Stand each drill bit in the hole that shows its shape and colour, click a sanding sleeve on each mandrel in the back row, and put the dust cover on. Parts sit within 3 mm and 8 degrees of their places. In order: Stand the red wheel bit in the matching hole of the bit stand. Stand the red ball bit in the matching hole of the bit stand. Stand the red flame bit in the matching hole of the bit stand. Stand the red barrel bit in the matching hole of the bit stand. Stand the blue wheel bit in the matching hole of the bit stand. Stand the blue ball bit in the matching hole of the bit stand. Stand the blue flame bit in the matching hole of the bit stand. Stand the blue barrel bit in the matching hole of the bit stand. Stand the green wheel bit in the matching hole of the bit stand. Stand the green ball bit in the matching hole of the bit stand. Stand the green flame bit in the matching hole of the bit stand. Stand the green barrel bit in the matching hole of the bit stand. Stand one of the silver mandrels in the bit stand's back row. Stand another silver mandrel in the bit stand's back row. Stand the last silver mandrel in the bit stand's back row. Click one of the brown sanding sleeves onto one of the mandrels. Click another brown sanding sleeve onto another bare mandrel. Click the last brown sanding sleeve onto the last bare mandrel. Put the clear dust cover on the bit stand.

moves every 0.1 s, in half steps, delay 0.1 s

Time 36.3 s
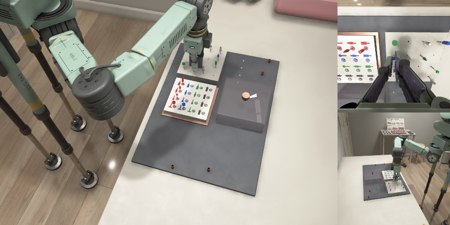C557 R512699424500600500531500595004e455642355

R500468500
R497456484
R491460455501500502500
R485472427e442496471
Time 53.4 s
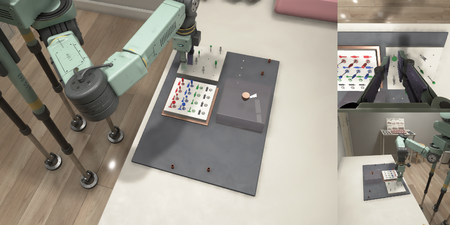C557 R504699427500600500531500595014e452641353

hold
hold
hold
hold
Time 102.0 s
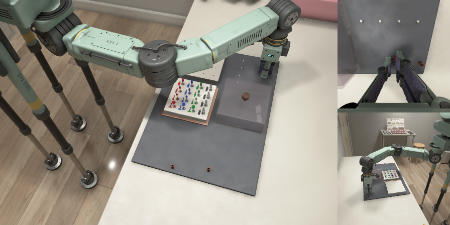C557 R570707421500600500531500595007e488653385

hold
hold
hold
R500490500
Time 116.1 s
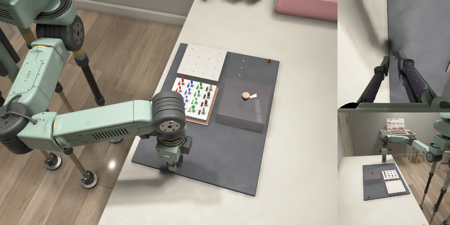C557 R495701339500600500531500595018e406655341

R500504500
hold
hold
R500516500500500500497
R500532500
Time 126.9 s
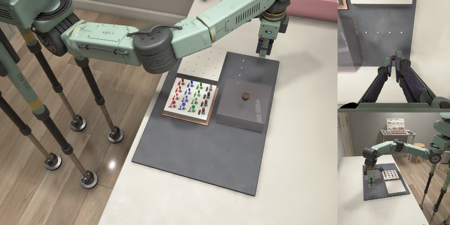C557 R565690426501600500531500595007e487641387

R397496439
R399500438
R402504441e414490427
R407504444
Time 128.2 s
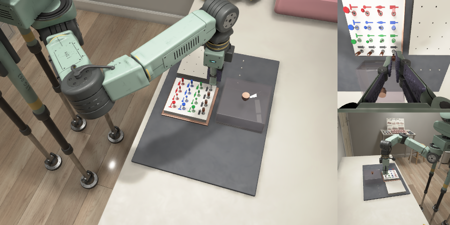C557 R526691403500600500531500595007e450639353

R500522500
R499524498
R499518498
R500516500
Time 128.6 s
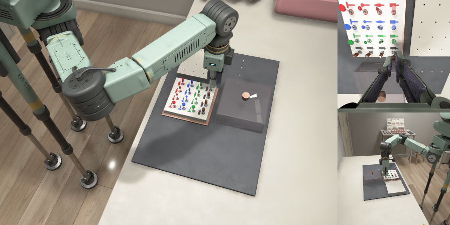C557 R526695403500600500531500595007e451640353

R501518502
R501518502
R500516500
hold
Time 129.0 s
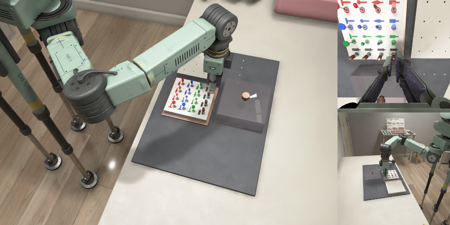C557 R526698403500600500531500595007e451642353

hold
R500498500
R500492500
R500490500
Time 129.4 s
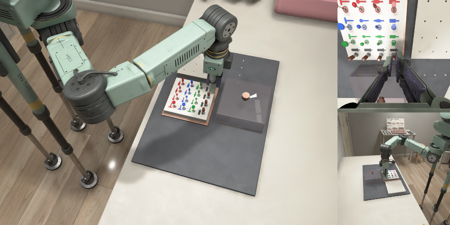C557 R526698403500600500531500595007e451642353

hold
hold
hold
R500504500
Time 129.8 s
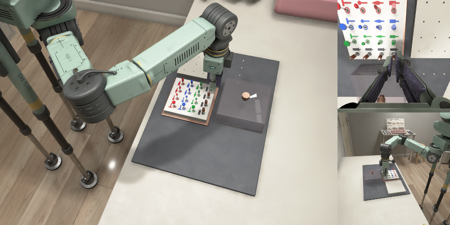C557 R526697403500600500531500595007e451642353

R500508500500500500514
R500508500500500500511
hold
hold
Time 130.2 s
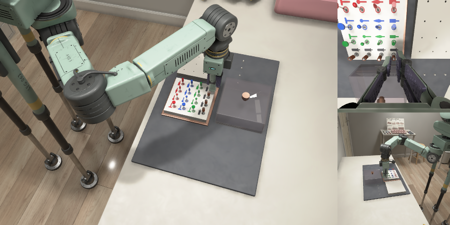C557 R526698403500600500531500595014e451642353

R500496500
R502482499
R503464497500500500518
R516448489
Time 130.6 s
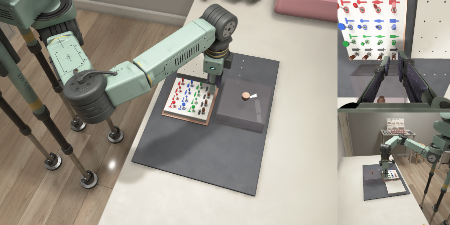C557 R526697403500600500531500595018e451642353

R531440478
R550452465
R562472455
R568490453
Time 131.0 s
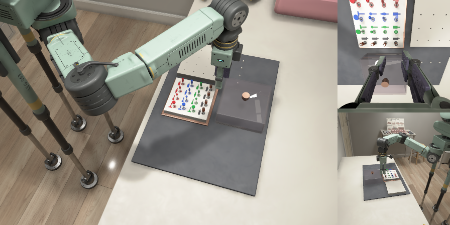C557 R532686398500600500531500595036e453638355

R564498456499502498500
R553504461
R541508469
R526512482
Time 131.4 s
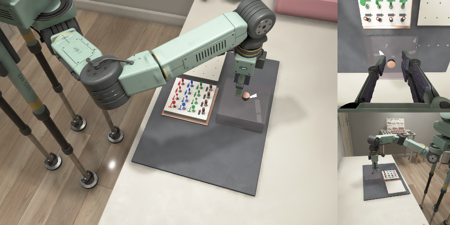C557 R545685389500600501531499595036e461639360

R512514492
R504508499
hold
hold
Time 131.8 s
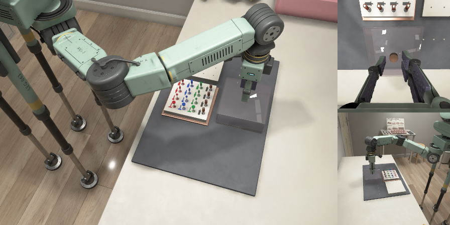C557 R548687387500600501531500595036e463640361

R500518500500500500496
R500534500
R500536500
R500520500
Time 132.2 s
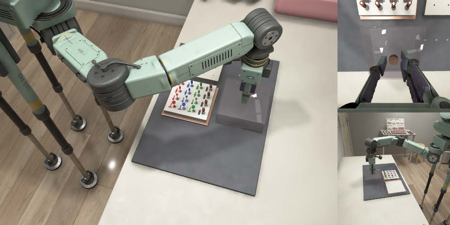C557 R548691387500600500531500595032e463642360

R500506500
R500502500
R500500500500500500468
hold
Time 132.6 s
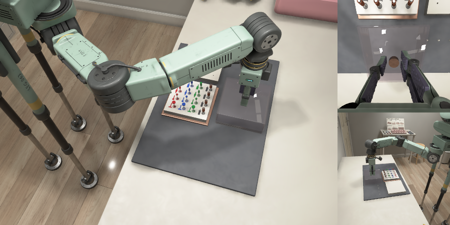C557 R548693387500600500531500595032e463643360

hold
hold
hold
hold
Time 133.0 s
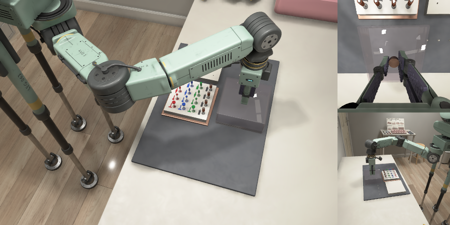C557 R548693387500600500532500595020e463643360

hold
hold
R500496500
R500478500
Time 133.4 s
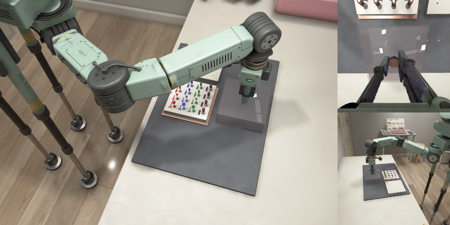C557 R548693387500600500532500595020e463643360

R496454501
R479428506
R455418509
R425434516
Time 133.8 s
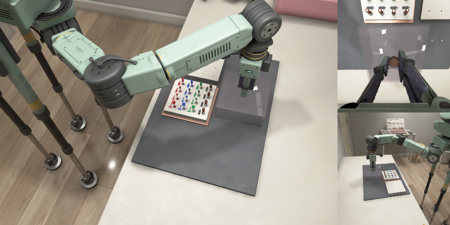C557 R545682388500600500531500595019e462639360

R402464522
R386486525
R386498525
R392512523e422498469
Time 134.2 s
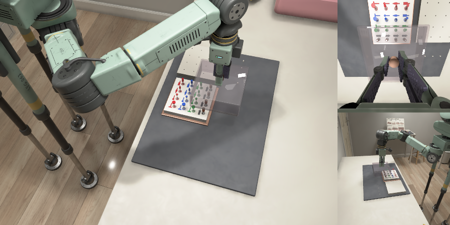C557 R528675392501600500531500595019e448633354

R408528521e433502476
R434542515e453512481
R465546508
R487538504
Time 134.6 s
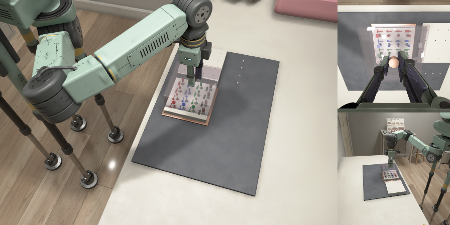C557 R509681396501600500531500595019e433634348

R496524501
R500510500
R500502500
hold
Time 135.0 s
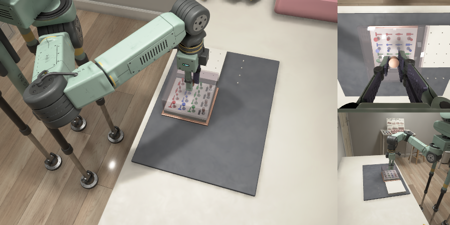C557 R508686396500600500531500595019e433637347

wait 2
R500502500
R500506500
R500512500500502500500
R500516500
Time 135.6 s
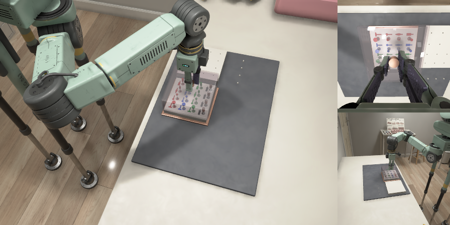C557 R508687396500600500532500595019e432637347

R500518500
R500516500
R500512500
R500508500
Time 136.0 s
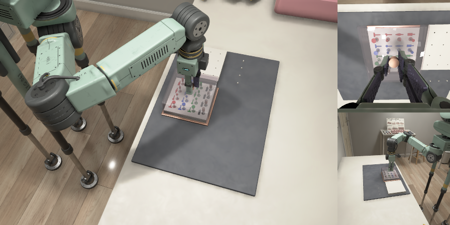C557 R508691396500600500532500595019e433639347

hold
hold
R500502500500500500528
hold
hold
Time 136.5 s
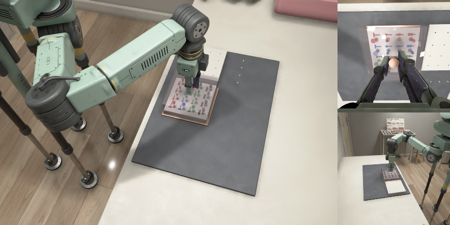C557 R508691396500600500532500595020e433639346

hold
hold
hold
R500496500
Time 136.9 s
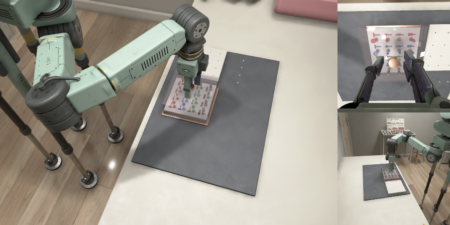C557 R508692396500600500532500595048e433639346

R498478501
R500456500
R500432500
R500420500
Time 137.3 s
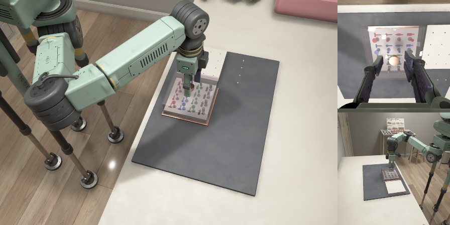C557 R508687396500600500532500595048e432637347

R501426502
R500440500
R500460500
R500476500
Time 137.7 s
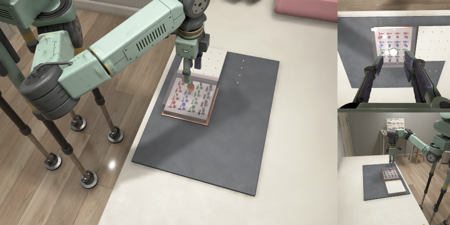C557 R508672396500600500532500595048e433631349

R500488500
hold
hold
hold
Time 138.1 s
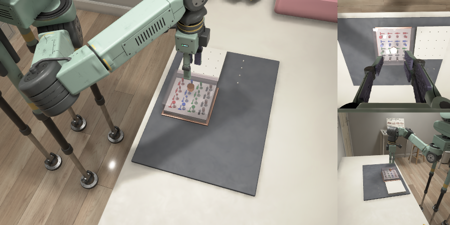C557 R508669396500600500532500595048e433630350

hold
hold
hold
hold
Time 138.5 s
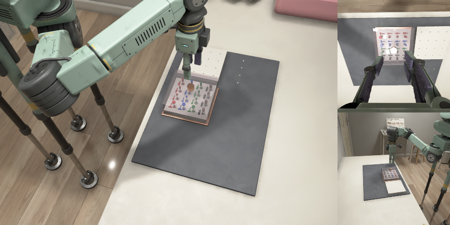C557 R508669396500600500532500595048e433630350

hold
hold
hold
hold
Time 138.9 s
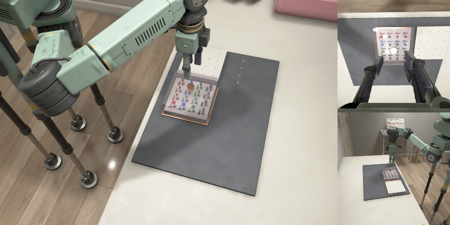C557 R508669396500600500532500595048e433630350

done
